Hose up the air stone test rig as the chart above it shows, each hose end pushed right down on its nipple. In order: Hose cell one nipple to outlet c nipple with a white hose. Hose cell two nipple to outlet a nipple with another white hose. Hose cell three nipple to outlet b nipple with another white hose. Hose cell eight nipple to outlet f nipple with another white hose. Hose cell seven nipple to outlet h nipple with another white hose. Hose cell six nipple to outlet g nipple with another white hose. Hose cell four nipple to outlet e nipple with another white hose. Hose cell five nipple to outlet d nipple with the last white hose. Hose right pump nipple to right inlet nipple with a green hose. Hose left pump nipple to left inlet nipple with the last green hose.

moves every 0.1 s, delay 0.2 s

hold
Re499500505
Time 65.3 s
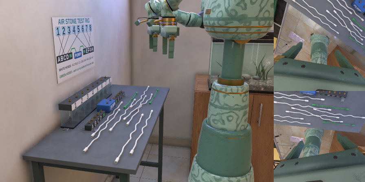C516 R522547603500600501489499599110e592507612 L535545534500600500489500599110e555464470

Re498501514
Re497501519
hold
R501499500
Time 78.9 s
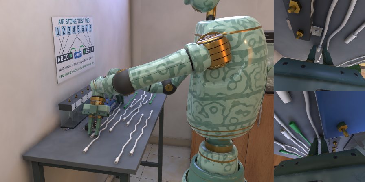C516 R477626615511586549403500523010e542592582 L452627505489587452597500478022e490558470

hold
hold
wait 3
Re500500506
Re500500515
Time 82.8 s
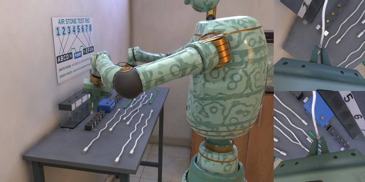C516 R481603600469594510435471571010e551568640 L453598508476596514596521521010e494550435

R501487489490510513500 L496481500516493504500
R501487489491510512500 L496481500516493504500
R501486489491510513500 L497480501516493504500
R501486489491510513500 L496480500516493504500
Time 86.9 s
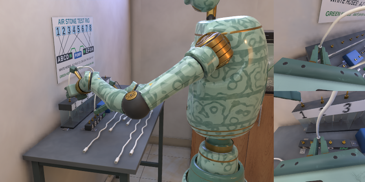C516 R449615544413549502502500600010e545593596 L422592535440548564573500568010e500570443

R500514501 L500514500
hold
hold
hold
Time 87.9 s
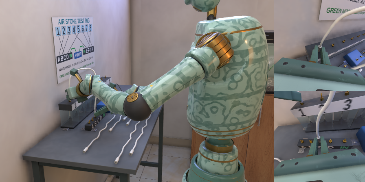C516 R449617544413548502503500600011e546594596 L422594535440547564573500569011e501572444

hold
R501499500 L501499499
R504498500 L503499497
R510497500e503501505 L507496492
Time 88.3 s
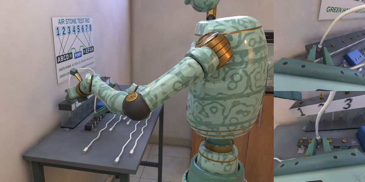C516 R449617544413550502503500600022e546594596 L423594535440549564573500569022e500571444

R516495499501499499500 L515491485499501499500
R519494499502498498500 L522486477498502499500
R519493498503497496500 L527482471496502499500
R518494499504496495500 L531479467494503499500
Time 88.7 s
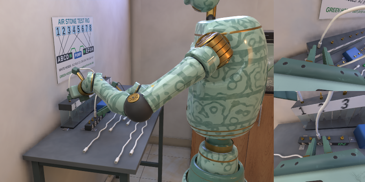C516 R454615544414551502501499600022e547594597 L427592531441550563573500568022e502571439

R517493499505496494500 L533478465493504498500
R518493499505495493500 L534480464492504497500
R521491498506493492500 L536484462490505497500
R524489499507492491503 L537489462488506497503
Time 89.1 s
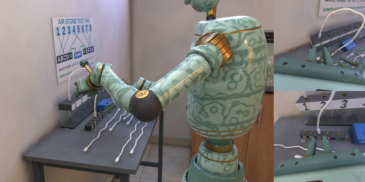C516 R461613544418557500495493600022e550596599 L440583517444556561576505565022e507564423

R525488500508492489500e499500499 L535495462487507496500
R524489502509492488500e497499497 L531500464486507496503
R519491506510491488503 L523505470485507496500
R514495511510490487506 L515509477484507495503
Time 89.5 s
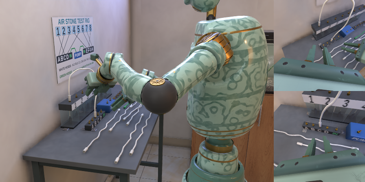C516 R471608544427568498482484597025e551596600 L455579501452568555581511557028e514552409

R509498516510490486500 L507512483484508495500
R506500519510490487503 L502514486484508496504
R505500519510490487500 L500515487484507496500
R505500520510490487504 L500514488484507496503
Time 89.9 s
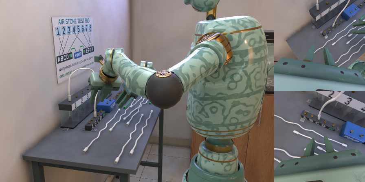C516 R477606549441581499465475590034e549595600 L460583491462582543588518544035e517546405

R505500520510490487500 L500514488485507496500
R505500520510490486503 L500514487485507495504
R505499519510490487500e487488507 L499513487484507496500
R506499519510490487504e483479519 L499513487484507496503
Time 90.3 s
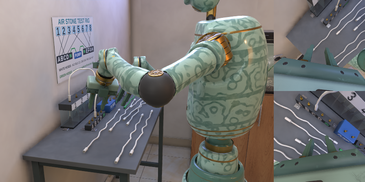C516 R479607557457590504447471579041e546593601 L460589486471592527593521530042e513547408

R506499521510491487500e479470528 L500513487485507496500
R506499522509491487503e479464530 L500513488485507496503
R506499521509490486500e480462528 L500513487484507496500
R506499521510490486503e481461523 L499512487484507496504
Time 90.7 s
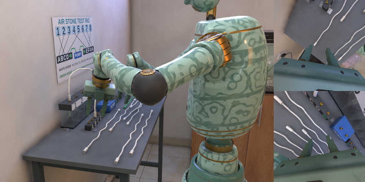C516 R481606566473595513431471566048e540584608 L460595480479597508597520515048e508547413

R506499521510491487500e484462519 L499512487484507497500
R505498521509491487503e486463515 L499512487485507497500
R505497521509490487500e487465511 L499511487485507497500
R504498521509490487500e488467506 L498512488485507496500
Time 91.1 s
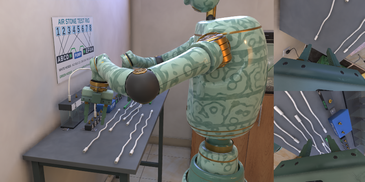C516 R483606574488596524417477551054e532569618 L460601475484598488599516501052e504547418

R499502517510490487500e487472497 L495513492484507496500
R492506512510490487500e485479487 L491514498484507496503
R485511506509491487500e483490476 L486516504485507497500
R480513502508491489500e484496470 L483516508487506497500
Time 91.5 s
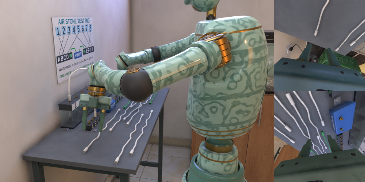C516 R483606582502593537407488535054e527555620 L458606471488594468599508487053e500548424

R483511500506493492500e488500472 L485512508490505498500
R488507499504495495500 L490507506493503499500
R495504499 L497503503
L499501501499501500500
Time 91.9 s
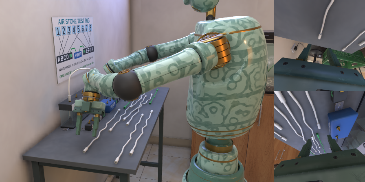C516 R476611583511587548403500524054e520552609 L451612473489587453598500479055e494552437

hold
hold
R499507499500500500469 L501506500501500501468
R499514498501500500468 L501514500
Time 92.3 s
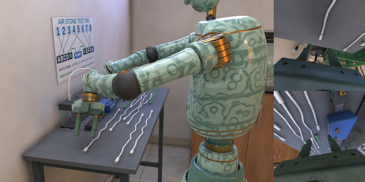C516 R475612583511587548403500523054e520553607 L451613474489587451597500477055e493552439

R499520497 L500520499500500500500
R499521498 L500522500
R500521499 L501521500
R501518500 L501518500
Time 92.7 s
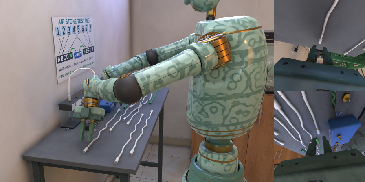C516 R475620582512586549403500523022e521559603 L450620474489587451597500478023e494557441

R500513500 L501513500
R500508500 L500507500
L500503500
hold
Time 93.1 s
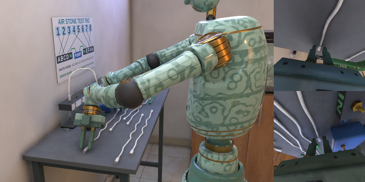C516 R474626582512586549403500523022e522562601 L451626474489587451597500478023e495560442

R501500500
R501500500499500501478 L501499500500500500477
hold
R500499500500500500500
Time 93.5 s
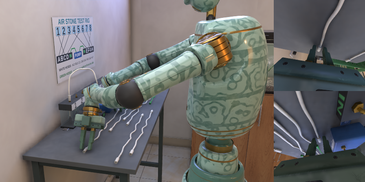C516 R475626582511586549403500523022e522563601 L451627474489587451597500477023e495560442

hold
hold
hold
R501494499498501502500 L501494501502499501500
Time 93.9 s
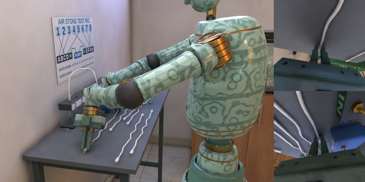C516 R474626582511586549403500523010e522563602 L451627474489587451597500477010e495560442

R502488497496503504500 L502488502505497503500
R502479496493505506500 L503479503509494504500
R501473494491506508500 L503474504512491505500
R500473493489507510500 L503475504514490506500
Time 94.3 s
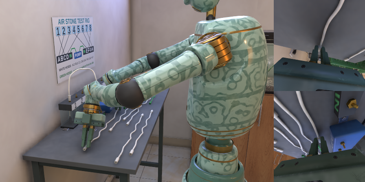C516 R475623582509589545403497525010e522561604 L451623474487589455598504480010e496559440

R498476492488508510500 L504480504515490507500
R496479492488509511500 L505484503515489507500
R494481492488509511500 L504486503515489507500
R493482492488508511500e509503514 L504487503515490507500
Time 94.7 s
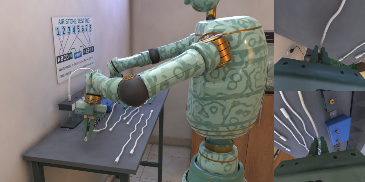C516 R474612579499596529408488537010e524557614 L452614476483595472599516497010e498554431

R493482492488508511500 L504488502515490507500
R494483491488508511500 L504488502515489507500
R494482492488508512500 L504487502515489507500
R493481492488508512500 L503486503515490507500
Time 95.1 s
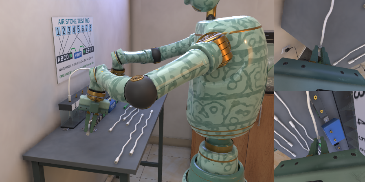C516 R471604575486598513416481551010e527557620 L454609477476597490595525517010e503553422

R493481492488508511500 L503487503515490507500
R493482492488508511500 L503487502515490507500
R493481492488508512500 L504487501515490508500
R494481492488508512500 L504486502515490508500
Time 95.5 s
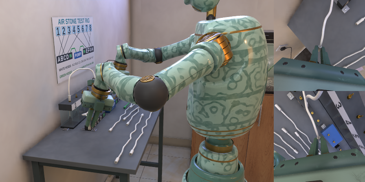C516 R468597571471596498426478564010e531558625 L455603478466594506588529538010e509551413

R494480492487508511500 L504486502515489507500
R493480493487508511500 L503486501515489507500
R493481493488508512500 L503486501515490507500
R493480493488508512500 L503485501515490507500
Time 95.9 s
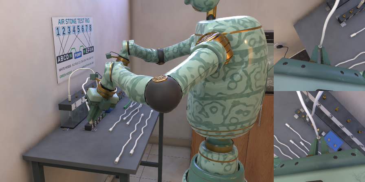C516 R465588568454588486438480576010e535560629 L456597479454587519577528557010e517550406

R492481493488508511500 L503486502515490508500
R485485492488508511500 L501490506515490508500
R477491490489508511500 L499495511515490507500
R465499488489508511500 L497502518514491506500
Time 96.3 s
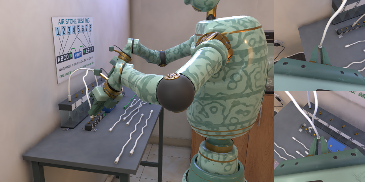C516 R462581565439576478451485586010e538563631 L457592480441575529564522574010e524547401

R455506485489507511500 L496509525513491506500
R450510484490507511500 L494513529512491506500
R450511485491507511500 L493514531512492506500
R458511487492506509500 L494516534510493506500e489537527
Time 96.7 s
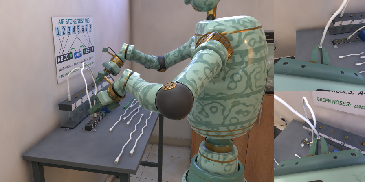C516 R446581559426562474462493592010e536569623 L456594488430563534551511585010e524553402

R467509490494504506500 L496517538508494505500
R478507494497502504500 L496520545506496503500
R487504496 L496521548504497502500
R493503498 L495521546502498501500
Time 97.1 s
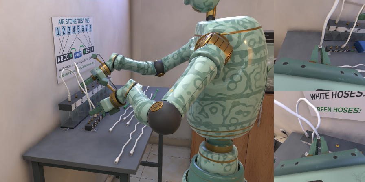C516 R429585554418551474469500595010e531574611 L453601504422552535542502591010e519569414

R495502498 L492518540501499501500e492521541
L489514529e492511530
R499500499 L488510519500500500500e493504520
L491506509500500500500e495501511
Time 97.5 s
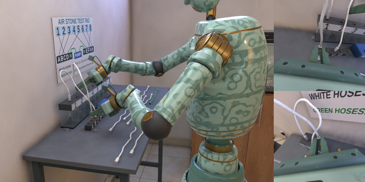C516 R426587553417550474469499595010e530573608 L449609522420550534540500592010e515582432

R500500500 L494502504
hold
hold
hold
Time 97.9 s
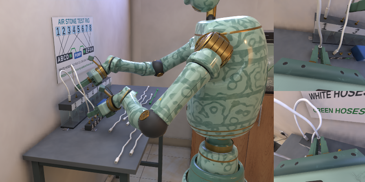C516 R425587553417550474469499595010e530573608 L446611526420550534539500592010e513583438

hold
hold
hold
hold
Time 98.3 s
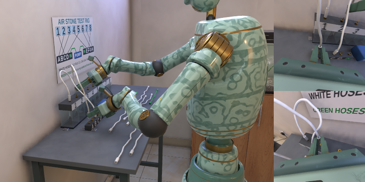C516 R425587553417550474469499595010e530573608 L446611526420550534539500592010e513583438

R501503500 L500504500
R501507499 L501507500
R501508499 L501508500
R500506499 L500506499
R501508500 L500507500
R501511500 L501510500
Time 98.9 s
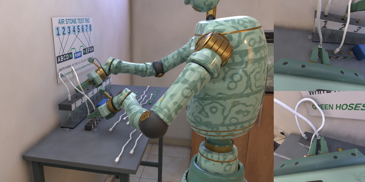C516 R425589553417550474470499595010e530574607 L446614526420550534539500592010e513584438

R500514500 L501513500
R500515500 L501515500
R500514500500500498500 L500514500
L500510500
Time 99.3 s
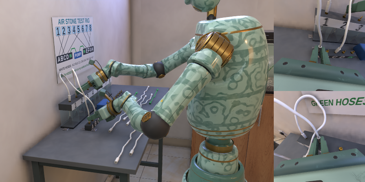C516 R426592553416548474470499595010e531575607 L446616526419548535539500592010e515585439

hold
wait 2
R500505500 L500505499
R500502500501500497512 L500502500499500497512
R500501500 L501501500
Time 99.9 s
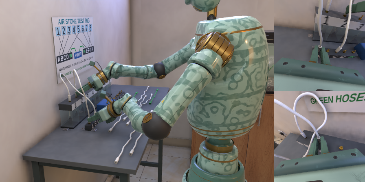C516 R426593553416548474470499595010e532576607 L446617526419547535539500592010e515586439

hold
hold
R502498500 L501499499
R505498501 L504498498
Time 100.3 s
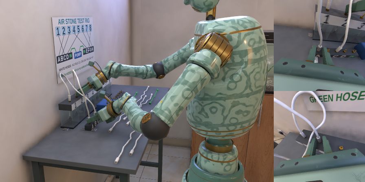C516 R425593553417550474470500595022e531576607 L446618526420549534539500592022e515586439

R511496503 L508497496
R521491506501499499500 L514495494499501500500e502497490
R530487509502499498500 L518494493497502499500
R538482511503498497500 L518493493495503498500
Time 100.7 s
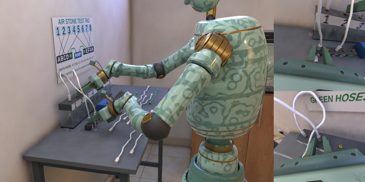C516 R428592554417550474470499595022e532576608 L447617525420550534539500592022e516586438

R544479513504497496500e515494531 L517493493494504497500
R547478514505496495500 L516493493494504497500
R548479514506495494500 L517493493493505496500
R550484515508495492500 L519491492491507495500
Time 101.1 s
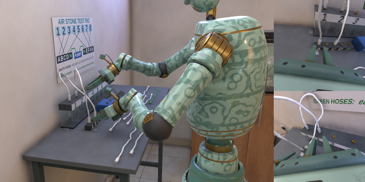C516 R443585558420554474467497594022e538577619 L455614522423554534543504590022e516584433

R551490515509494491503 L522489491489508495503
R550495514510493490500 L523489488487508494500
R547500513511493489503 L522489485486509493503
R538506509511492488500 L518492481486510493500e491479487
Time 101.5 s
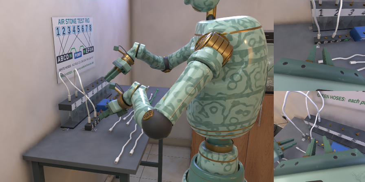C516 R464578565427564475460490591025e544571632 L463610518430563534552512584025e515580429

R529511504511492488503 L513497476485510493503
R521514501512492488500 L509501472485510492500
R517515498512492489503 L506502470485510492504
R515516497512492489500 L506502469485510492500
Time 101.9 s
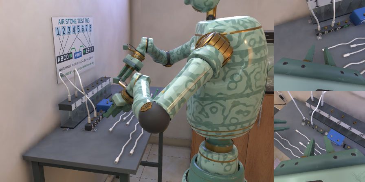C516 R480580569441578479448483584031e547564639 L471607511441576529565523573031e512572423

R515517498512492488504 L506502469485510493503
R515516499512493488500 L505502469485510493500
R515515498511493489503 L505502469485510492504
R515515498511493489500 L505502468485510492500
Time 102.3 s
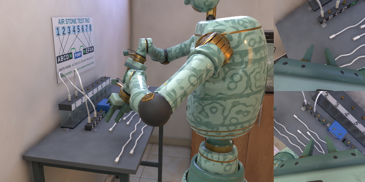C516 R486587568456589488436479574038e542560637 L474608498454587519577529556038e513563416

R515516498511492489504 L505501468485510493503
R515515499512492489500 L505501468485510493500
R515515499512492489503 L506501468485510492503
R515514499511493489500 L505501468485510492500
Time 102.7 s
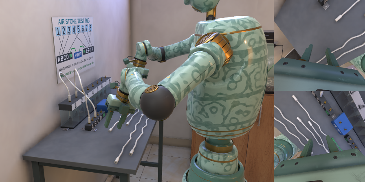C516 R493594568471596499425478563045e536557633 L476609485466594506588530537045e514557411

R515514498511493489503 L505501468485510493504
R514514498511492489500 L505501468485510493500
R514514499511492489503e487497483 L505500468485510493500
R514513499512493489500e488498483 L505500468485510493500
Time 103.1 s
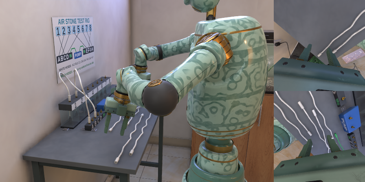C516 R499601567486598513416481550051e531553628 L479609471476597490595525517052e515552408

R514514499512493489500e487496480 L504501470485510493500
R512514497511492490500 L504504476485510493500
R508515496511492490500 L504508484486510493503
R504516495511493490500 L504512494486509493500
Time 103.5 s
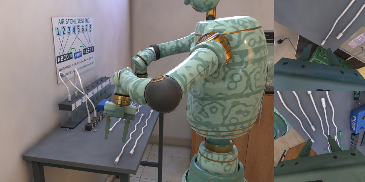C516 R505607567499596529408488537054e525552620 L481610458483595473599517498052e517550406

R502516495510494490500 L503514501487508494500
R501512496507495493500 L502511504490507496500
R500507497504496495500 L502507503493505497500
R500503498502498498500
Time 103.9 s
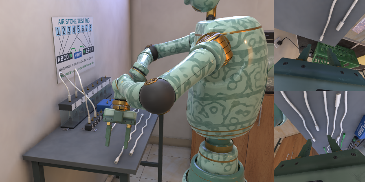C516 R507614565509589545404497526054e520552609 L482614454488589456598504482055e513553411

L501501501
hold
R501500500
hold
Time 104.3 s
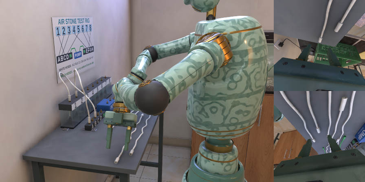C516 R507616564511587549403500523054e519552605 L482616455489587452597500477055e510554414

hold
R500502499500500500469 L500503499500500500469
R499505498500500500468 L500506499500500500467
R499511498 L501511500
R499515499 L500514500
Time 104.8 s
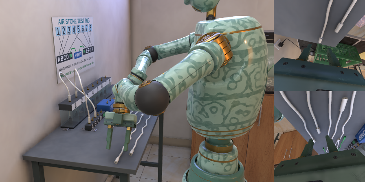C516 R507617564511587549403500523027e519553605 L482617455489587452597500477037e510555414

R500517500 L500517500
R501517500 L500516500
R501513500 L501512500
R500508500 L501508500
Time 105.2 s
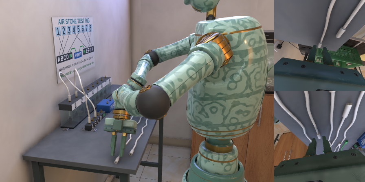C516 R506624563511587549403500523022e521559603 L482625455489587451597500477022e511559415

hold
R500501500
hold
R501500500500500500478 L500499500500500500478
